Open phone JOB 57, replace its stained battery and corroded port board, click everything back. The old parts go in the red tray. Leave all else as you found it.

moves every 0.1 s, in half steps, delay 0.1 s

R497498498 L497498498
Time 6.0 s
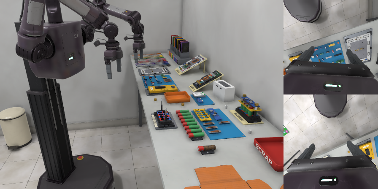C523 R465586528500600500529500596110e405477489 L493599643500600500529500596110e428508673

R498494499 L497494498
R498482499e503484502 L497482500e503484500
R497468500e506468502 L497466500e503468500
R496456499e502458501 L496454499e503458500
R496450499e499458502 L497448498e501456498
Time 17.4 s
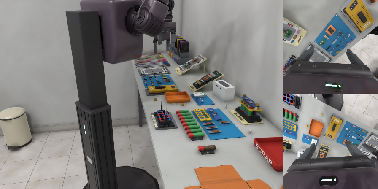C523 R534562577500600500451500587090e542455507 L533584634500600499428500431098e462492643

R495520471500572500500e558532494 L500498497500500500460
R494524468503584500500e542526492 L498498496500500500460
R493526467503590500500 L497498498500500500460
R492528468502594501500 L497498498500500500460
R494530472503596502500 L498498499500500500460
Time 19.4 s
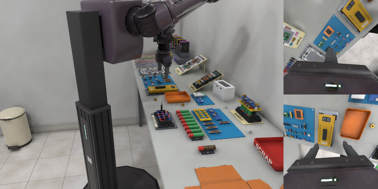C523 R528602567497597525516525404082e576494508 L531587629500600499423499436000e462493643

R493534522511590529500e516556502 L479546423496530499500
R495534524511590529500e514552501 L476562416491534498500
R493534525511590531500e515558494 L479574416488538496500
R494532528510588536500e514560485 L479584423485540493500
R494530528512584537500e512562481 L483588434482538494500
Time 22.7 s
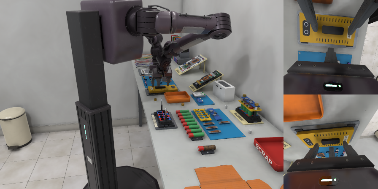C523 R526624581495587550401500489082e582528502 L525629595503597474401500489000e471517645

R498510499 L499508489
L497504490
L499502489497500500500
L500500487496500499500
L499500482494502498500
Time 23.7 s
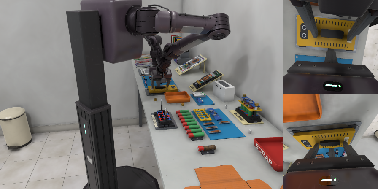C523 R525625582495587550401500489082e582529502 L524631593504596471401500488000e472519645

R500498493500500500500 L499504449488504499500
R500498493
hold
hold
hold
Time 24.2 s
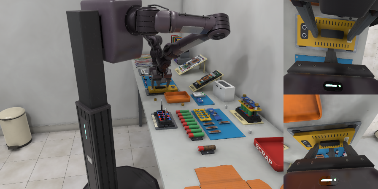C523 R526625582495587549401500489082e582529502 L524631593504596472401500488000e472519644

hold
R503498490
R504496488
R504498488
R502498491
hold
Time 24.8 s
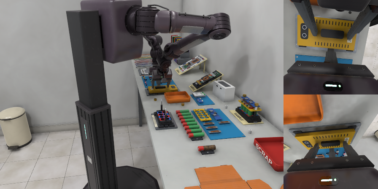C523 R526625581495587549401500489082e582528500 L524631593504596472401500488000e472519644

hold
R500498493500500500460
R500498493502500501460
R500498493502500501460
hold
hold
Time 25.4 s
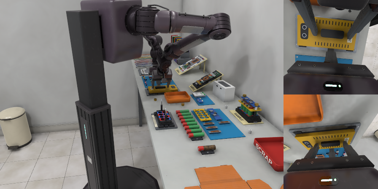C523 R526625581494587549401499489072e582528500 L524631593504596472401500488000e472519644

R502498494501500498460
R500498493500500500490
R500498493500500500490
R500498493501500498490
hold
R500494493
R500492493
R500488493
R500486493
R499484494
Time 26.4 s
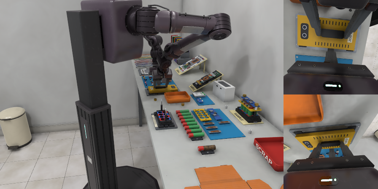C523 R526625581494587549401500490063e582528500 L525631593504596472401500488000e472519644

hold
R502496491
hold
hold
hold
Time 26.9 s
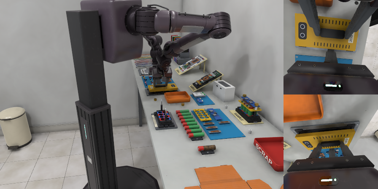C523 R526623581495587549401500489063e582527500 L524631593504596472401500488000e472519644

R500498493
hold
L499502452
L499502459488504499500
R500494493 L498500476493504500500
R500488493 L499496494
R499476494 L499492514
R498462499e504472505 L498490532
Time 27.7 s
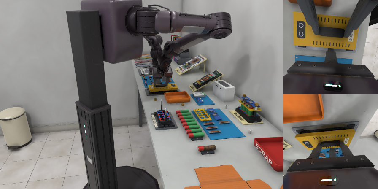C523 R527621580495587550401500490063e582526499 L525631593503596471401500490000e471519645

R500446503 L498490539488500499500
R501432506 L500490530480500497500
R508422506 L501490516472500496500
R520420507e499446479 L502488501467500497500
R539430512e499452469 L504486498465500496500
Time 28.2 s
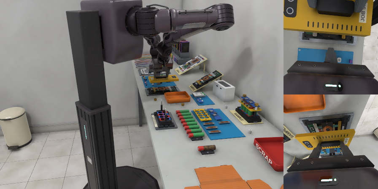C523 R528603581495587550401500489063e582514497 L525628600505589454401500490000e462520649

R555444520e498466466 L504484498464500495500
R575464530e498480473 L504484501462500496500
R588478540e499492482 L504486501462500496500
R595490548502500501500e499498494 L503486502465500496500
R595496550 L502488501470500497500
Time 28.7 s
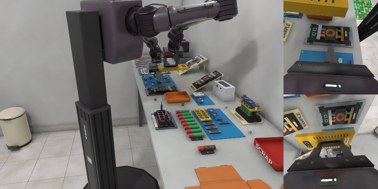C523 R547592589494587550401500489063e582509491 L526624601507568427401500490000e458527650

R593500553500500500500 L500488500475500496500
R589504558 L500490497482500497500
R581518559e498508552 L498494499488500499500
R571530555e496512558
R556546545 L500498497497500500500
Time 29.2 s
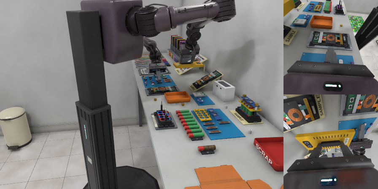C523 R572595605493587549401499489063e582511501 L526622601509553416401500490000e458531649

R540562533 L500498497
R523576520
R511584509
R503582502e492544530
R498574499e492538527
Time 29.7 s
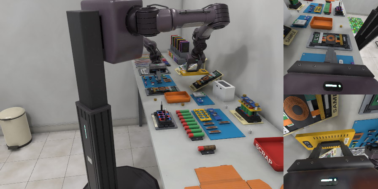C523 R581615612494587549401499489063e581522510 L527622601509552415401500490000e459531649

R498558496
R498542496
R500524497
R497512498
hold
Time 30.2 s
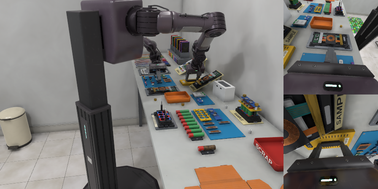C523 R581627613494587550401499489063e580528513 L527622601509552415401500490000e458531649

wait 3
R498498499
R497498500
R495498504
hold
hold
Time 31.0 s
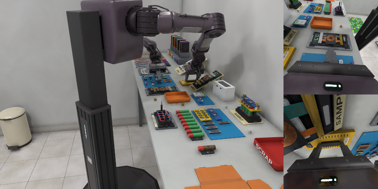C523 R580628613494587550401499489063e579528513 L527622601509552415401500490000e458531649

hold
R500498497500500500520
hold
hold
hold
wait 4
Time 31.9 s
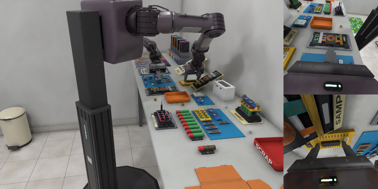C523 R580628613494587550401499489083e579528514 L527622601509552415401500490000e458531649

hold
R500494497
R500488497
R498478496
R495470491500496497500
R489466479496486492500
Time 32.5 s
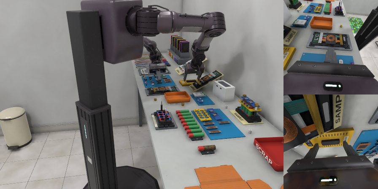C523 R580624613494587550401499489083e580525512 L527622601509552415401500490000e458531649

R478470463493476487500
R466478446489466481500e503456490
R452486435485454476500e500450497
R435492427482442474500
R419498428481434473500e495472509
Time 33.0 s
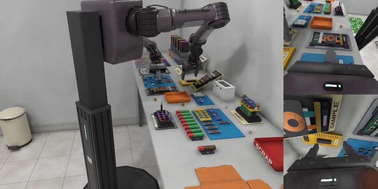C523 R573619602495591541408512463083e581516509 L527622601508552415400500490000e458531649

R410502433480432474500e493486522
R403502443478430476500e485482546
R397500454477428480500e474474570
R396500461477428485500e465476582
R400502469479432489500e458484584
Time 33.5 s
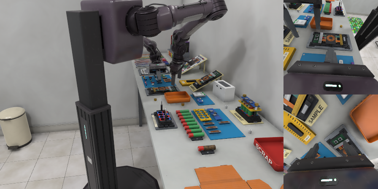C523 R545619585497599517461515409083e576507521 L527622601508552415401500490000e459531649

R409506478482438491500e452488582
R427516484484450495500e454500573
R446524489487464497500e465514556
R466530492493478500500
R482530494497490500500
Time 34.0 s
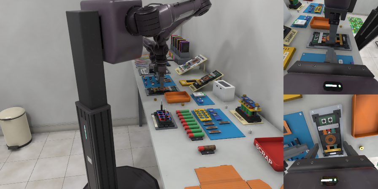C523 R525623580500600501508501400083e565508538 L526622601509552415401500490000e459531649

R494526498500496500500
R497520498
hold
R500502497
hold
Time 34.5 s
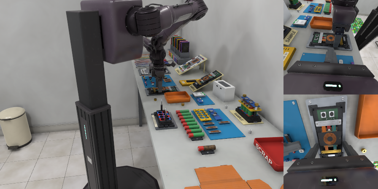C523 R524629580500600500511500401083e565511540 L527622601509552415400500490000e459531649

hold
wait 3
R501498498500500500460
R501498498500500500460
R500498497500500500460
R500498497500500500460
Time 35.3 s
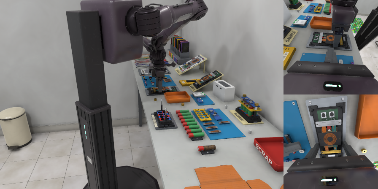C523 R524629580500600500511500401071e565511540 L527622601509552415401500490000e459531649

R500500497500500500490
R500500497500500500490
R498498496500500500490
R498494496
R500488497
R500480497
R502476497
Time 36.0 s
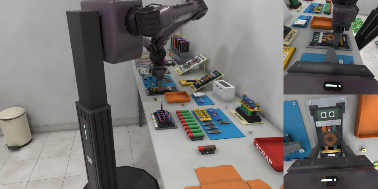C523 R524627580499600500511500401071e565510540 L527622601509552415401500490000e459531649

R507474498
R516474499 L500502493
R534480501 L502506484
R555488504 L503510477
R574496509e514484475 L503516470
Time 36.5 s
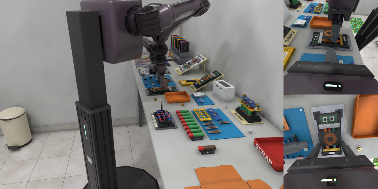C523 R529621581500600500511500401071e568505535 L527623599509552415401500490000e459532649

R589498515 L502520464502498501500
R598498530 L503518467
R594498545 L504514472
R580498564501502498500e495532519 L502508481
R559500578 L500504487
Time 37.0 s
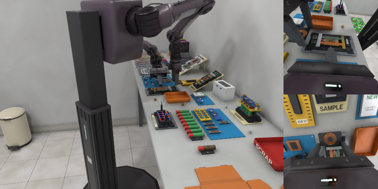C523 R554621589499600499511500401071e569506533 L528628591509553416401499489000e461536648

R529502580 L497502490
R506504575 L496502489
R492512557 L498502486498500499500
R490522535e472540534 L499504482
R495528516e488544519 L499508474
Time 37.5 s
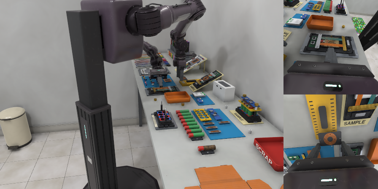C523 R559623609500600499510499401071e561515545 L528629590510552415401500489000e460537647

R499528502 L499510469
R502524494 L498512463497502500500
R502520494 L498512460
R502508494 L499514459
R500500493
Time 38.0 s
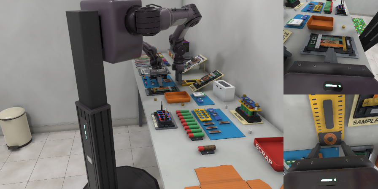C523 R558630611500600500510500401071e560520546 L528629590510552415401501488000e461537647

hold
hold
R500500493502500501511
hold
hold
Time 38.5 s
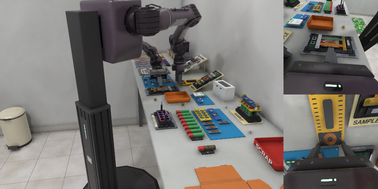C523 R558630611500600500510500401073e560520546 L528629590510552415401500489000e461537647

hold
R502496494 L499514456
R502492494
R502488494
R500482493
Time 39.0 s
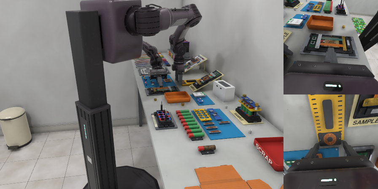C523 R559629611500600500510500401082e561520545 L528629590510552415401500489000e461537647

R501478488
R507476478
R509478462
R511484443
R507492425
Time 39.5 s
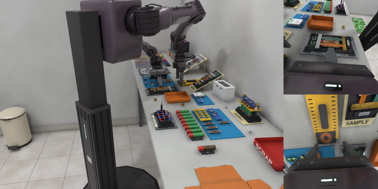C523 R560624604500600500510500401082e566515539 L528629590510552415401500489000e461537647

R495496408
R475498405e529484452
R447498419e516488469
R431498442e503498492
R434504464
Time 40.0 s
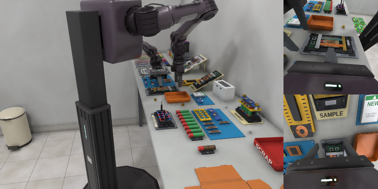C523 R550624584500600500510500401082e574511526 L528629590510553416401500489000e461537647

R448508483
R465514490
R480516493
R495516494
R500516493
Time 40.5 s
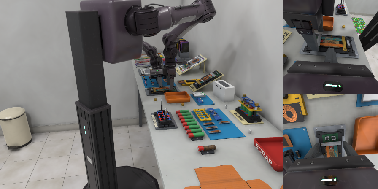C523 R541627582500600500510500401082e573513529 L528629590510552415401500488000e461537647

R502512494
hold
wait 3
R502500494
R505500491
hold
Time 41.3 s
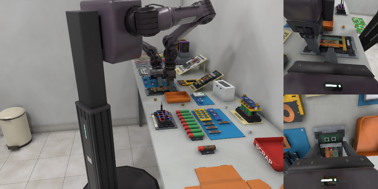C523 R541629582500600500510500401082e573515529 L528629590510552415401500489000e461537647

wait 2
R502498494500500500460
R502498494500500500460
R501500496500500500460
hold
R502500491500500500460
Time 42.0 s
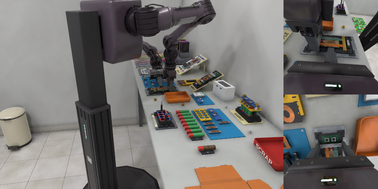C523 R541629582500600500510500401071e573515530 L528629590510552415401500489000e461537647

R502500491502500501490
R502498491500500500490
R502496491500500500490
R502494491
R502490491
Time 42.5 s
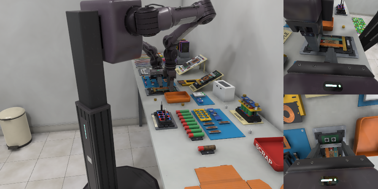C523 R541629582500600500510500401071e573515529 L528629590510552415401500489000e461537647

R502488491
R502484491
R502482491
hold
hold
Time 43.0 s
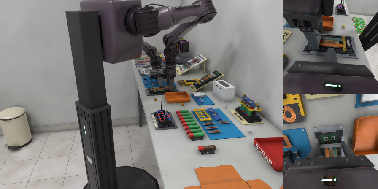C523 R541627581500600500510500401071e573514528 L528629590510553416401500488000e461537647

hold
hold
hold
R501494496
R501490496
R502482494
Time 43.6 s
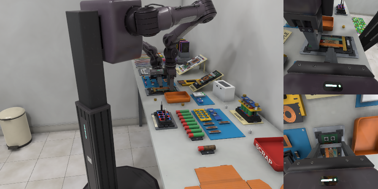C523 R541626582500600500510500401071e573513528 L528629590510552415401500489000e461537647

R503476492
R511474496
R522474497
R541480499e499480494
R559488505e500488497
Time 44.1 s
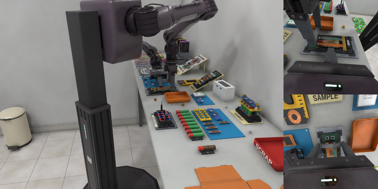C523 R544620582500600500510500401071e574509525 L528629590510552415401500488000e461537647

R574494519e499496502
R584498535
R584500555
R575498570
R560498576
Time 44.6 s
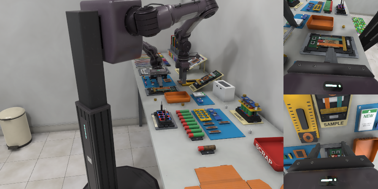C523 R565619593499600499510500401071e572510530 L528629590510553415401500489000e461537647

R547500574
R531506562
R520512546
R512520524e468544538
R505526509
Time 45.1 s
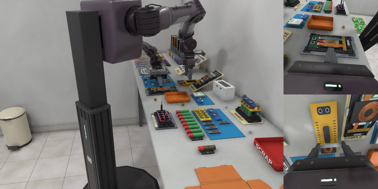C523 R575622611500600500510500401071e562518544 L528629590510552415401500488000e461537647

R504530498
R502526494
R499516492
R500508493e487522510
Re488522509
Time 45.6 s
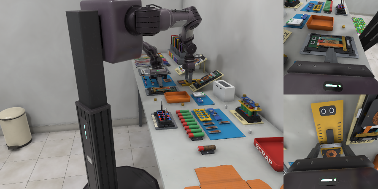C523 R575628613500600500510500401071e560524545 L528629590510552415401500489000e461537647

hold
hold
R500500490500500500511
hold
hold
hold
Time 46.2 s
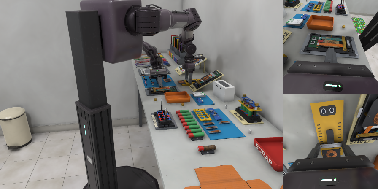C523 R575628612500600500510500401080e561525545 L528629590510552415401500488000e461537647

R500496493
R500494493
R500488493
R500476493
R500466493
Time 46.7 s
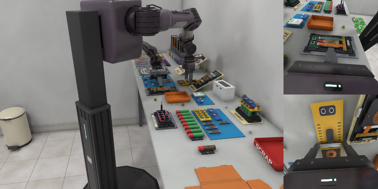C523 R575627612500600499510499401082e561523545 L528629590510552415401500489000e461537647

R500462487
R497460478
R491464463
R481474445
R466486429
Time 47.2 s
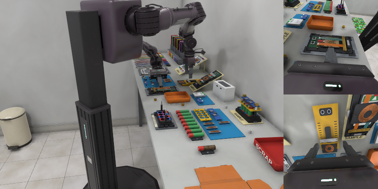C523 R573617608500600500510500401082e568515537 L528629590510552415401500489000e461537647

R453496421
R435500420e524492458
R419498425e516494469
R406498435e509496482
R401500444
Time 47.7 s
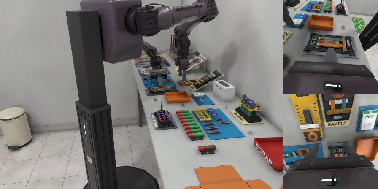C523 R556616589500600500510500401082e575512524 L528629590510553415401500489000e461537647

R397500456
R396500465
R402500473
R413502479
R431512485
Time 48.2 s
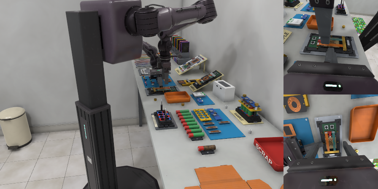C523 R531616581500600500510500401082e573515528 L528629590510553415401500488000e461537647

R449522488
R469534491e481522531
R486540492e487520520
R498540493
R501536496
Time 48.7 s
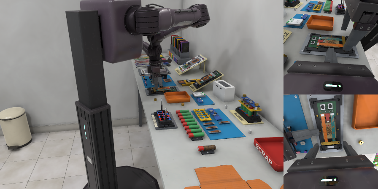C523 R518625579500600500510500401082e568522536 L528629590510552415401500488000e461537647

R504522495
R502510494
R502504494
hold
hold
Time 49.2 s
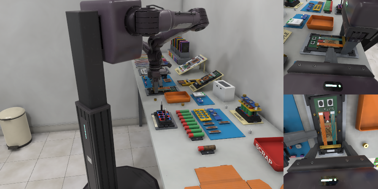C523 R518630579500600500510500401082e568524537 L528629590510552415401500488000e461537647

hold
R502498494500498500460
R502498494500498500460
R502498494503500500460
hold
hold
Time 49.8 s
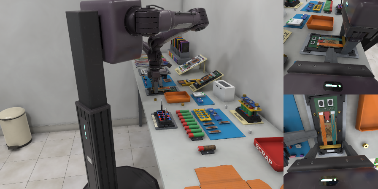C523 R518629579500600501511501401073e568524537 L528629590510552415401500488000e461537647

R502500491499500502460
R502500491499500502490
R502500491498500499490
R502498491498500499490
R502496491
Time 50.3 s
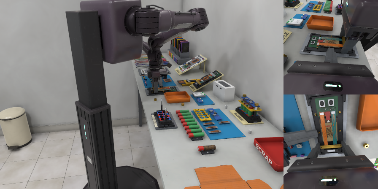C523 R518629580500600501511501401071e568524537 L528629590510552415401500488000e461537647

R502494491
R502490491
R502486491
R502484491
R502486491 L499514456
R499494494
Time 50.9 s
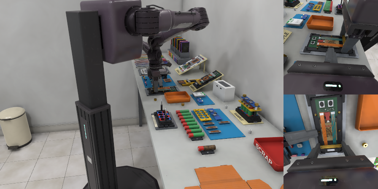C523 R518627579500600500511500401071e568523537 L528629590510553416401500488000e461537647

hold
hold
hold
hold
R502496494
R502490494
